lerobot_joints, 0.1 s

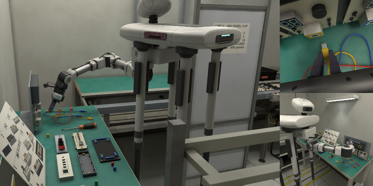R joints 15 95 -100 110 75 -58 40, 654 378 64, 21 38 -90, 87 -49 -1, 14. Torso joints 627. Base. Camera -837 1259 677, 63 -72 -28, -75 -66 3
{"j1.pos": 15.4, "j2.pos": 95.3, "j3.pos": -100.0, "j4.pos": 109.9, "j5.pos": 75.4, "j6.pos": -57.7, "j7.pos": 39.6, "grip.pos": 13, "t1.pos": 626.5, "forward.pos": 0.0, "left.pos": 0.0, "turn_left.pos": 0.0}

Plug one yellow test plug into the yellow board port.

{"j1.pos": 15.3, "j2.pos": 95.0, "j3.pos": -100.1, "j4.pos": 109.3, "j5.pos": 75.4, "j6.pos": -57.5, "j7.pos": 39.0, "grip.pos": 0, "t1.pos": 626.6, "forward.pos": -0.3, "left.pos": -0.1, "turn_left.pos": 0.0}
